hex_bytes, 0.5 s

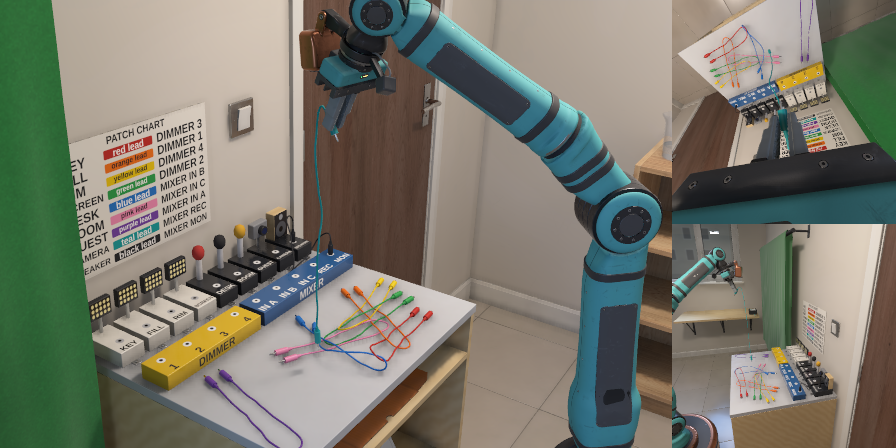R 3 394 1286, -29 91 29, -70 0 -71, 12. Camera 949, 1 41 91, 100 -2 0

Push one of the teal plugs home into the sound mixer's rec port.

800800800800800800FFF
